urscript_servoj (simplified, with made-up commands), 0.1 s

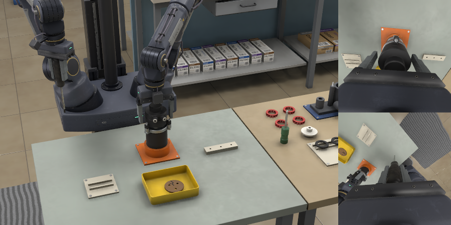R joints 46 -8 55 97 -13 90 -129, 338 -234 326, 0 0 -100, -67 -74 0, 29. L joints -18 28 11 104 -26 62 44, 409 66 148, 0 0 -100, 1 100 0, 96. Torso joints 531. Base. Camera 1968 -352 1146, -82 24 -52, 30 95 -2
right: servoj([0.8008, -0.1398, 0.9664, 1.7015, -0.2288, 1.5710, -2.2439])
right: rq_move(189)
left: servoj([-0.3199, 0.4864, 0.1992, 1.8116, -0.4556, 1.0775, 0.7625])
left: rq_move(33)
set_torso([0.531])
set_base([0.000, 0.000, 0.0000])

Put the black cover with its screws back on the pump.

right: rq_move(212)
left: servoj([-0.3261, 0.4645, 0.2066, 1.7894, -0.4411, 1.1213, 0.7525])
